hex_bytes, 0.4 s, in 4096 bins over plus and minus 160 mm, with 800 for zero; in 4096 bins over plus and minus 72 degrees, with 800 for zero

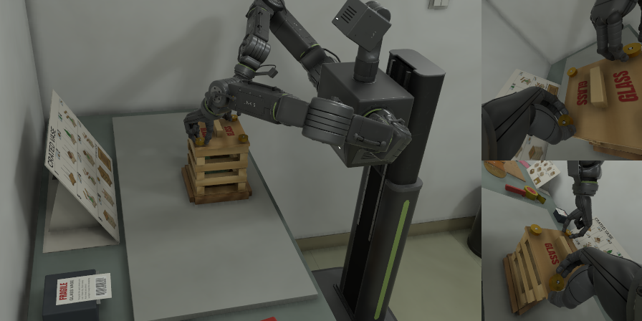R 16 729 1424, 0 100 0, -68 0 -74, 32, tips 12 17 105, 20 61 105, 6 62 106, -8 34 55, -18 32 49. L -73 733 1277, 0 100 0, 78 -1 -63, 18, tips 18 -23 104, 20 -54 105, 5 -55 105, -8 -34 50, -18 -33 45. Base. Camera 1788, 3 53 85, 100 -5 0

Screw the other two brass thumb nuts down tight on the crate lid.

8057FD7FA8067FF9C198E80080080080080080080080080080080080080080080080E7FF7FF7FB80063AF437ED7FE8008008008008008008008017FA7F27FC7F67F3800800800
